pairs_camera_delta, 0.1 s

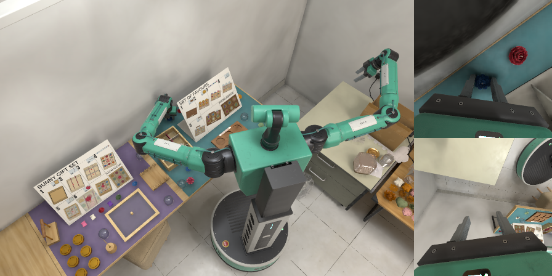R 904 -373 1813, -40 33 85, -40 78 -49, 62. L -247 -132 2009, 3 43 90, 100 3 -4, 36. Base. Camera 1630, -2 -54 -84

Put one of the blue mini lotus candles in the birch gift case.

R: position x=+0 y=-1 z=+1 | L: position x=+0 y=-11 z=-15 rotation rx=+0.1 ry=+0.0 rz=+0.0 grip=-10 | base forward=+0 left=+0 turn_left=+0.0
